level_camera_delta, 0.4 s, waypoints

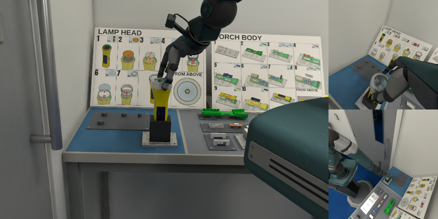R 3 199 759, -38 92 -6, -19 -1 98, 41, tips 14 8 124, 15 84 126, 7 45 63. Camera 372, 1 34 94, 100 -4 0

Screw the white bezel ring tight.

R497499498532422447501t501500500i500501500m500499511
